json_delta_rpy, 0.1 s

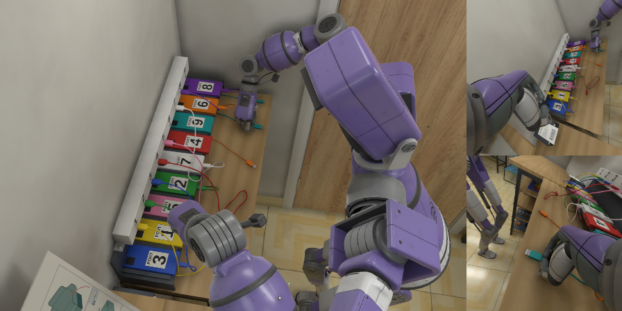R 363 -389 857, -15 -2 -99, 23 97 -5, 0, tips 17 37 106, 19 52 108, 7 44 68, -10 41 61. L 391 234 1265, 0 0 -100, -71 70 0, 5, tips 17 -32 106, 18 -62 108, 6 -43 74, -10 -41 66. Base. Camera 256 595 2078, 10 -57 -82, -98 -17 0

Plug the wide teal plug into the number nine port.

{"right": {"position": {"x": 0.8, "y": 0.6, "z": 6.2}, "rotation": {"roll": 0.0, "pitch": 0.0, "yaw": -0.7}}}
